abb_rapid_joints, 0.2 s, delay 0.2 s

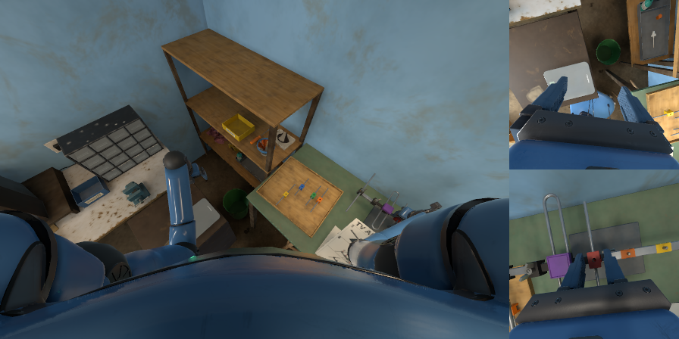R joints 70 16 76 10 -69 -24, 299 -709 139, 28 -30 -91, -73 -68 0, 36. L joints 8 4 113 0 -106 -169, 477 273 238, 17 2 -98, 32 -95 3, 94. Torso joints 825. Base. Camera 98 -2 955, 51 -1 -86, -3 -100 0
T_ROB_R: MoveAbsJ [69.8,16.0,75.6,9.8,-69.1,-24.3], vmax, fine, tool0;
T_ROB_R: g_MoveTo 35.7;
T_ROB_L: MoveAbsJ [8.3,3.8,112.7,0.1,-106.4,-169.2], vmax, fine, tool0;
T_ROB_L: g_MoveTo 94.0;
Set_torso [824.7];
Set_base [0.0,0.0,0.0];

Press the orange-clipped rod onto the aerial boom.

T_ROB_R: MoveAbsJ [67.5,13.8,85.5,8.5,-76.4,-20.6], vmax, fine, tool0;
T_ROB_R: g_MoveTo 31.7;
T_ROB_L: MoveAbsJ [8.4,3.8,112.6,0.2,-106.3,-169.2], vmax, fine, tool0;
